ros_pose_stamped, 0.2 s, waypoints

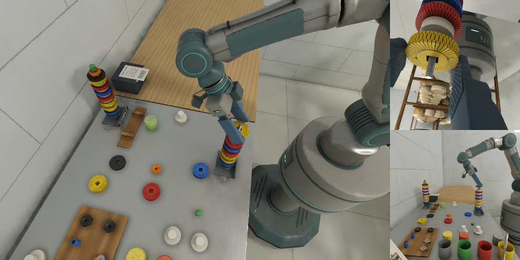R 399 209 242, -56 -18 -81, 19 -98 9, 56. Camera 384 591 714, 21 -51 -83, -90 -44 4
pose: {position: {x: 0.3987, y: 0.2094, z: 0.2418}, orientation: {x: 0.948, y: 0.078, z: -0.300, w: 0.070}}
gripper: {position: 0.0556}

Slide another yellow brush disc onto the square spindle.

pose: {position: {x: 0.3988, y: 0.2093, z: 0.2336}, orientation: {x: 0.949, y: 0.079, z: -0.299, w: 0.070}}
gripper: {position: 0.0419}
